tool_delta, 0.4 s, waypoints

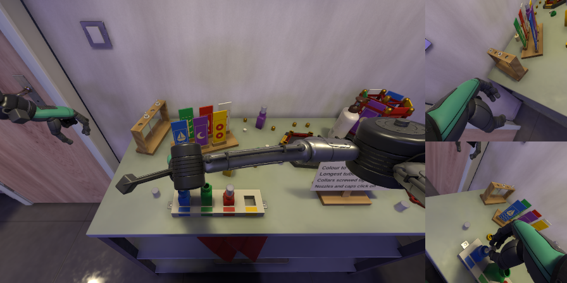R -88 415 264, 1 100 1, -34 0 94, 7, tips 16 34 124, 24 56 125, 6 57 125, -10 43 56, -22 42 51. L -459 393 429, 0 100 1, -50 1 -86, 38, tips 15 -20 125, 23 -74 125, 6 -73 125, -10 -40 66, -21 -39 60. Base. Head 0 40. Camera 1360, 0 70 71, 100 0 0

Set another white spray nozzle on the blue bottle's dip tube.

R502501507498499500493t500507498i499497499m501497499r500499500l500500500 L500500500500500500499t500500500i500500500m500500501r500500500l500500500
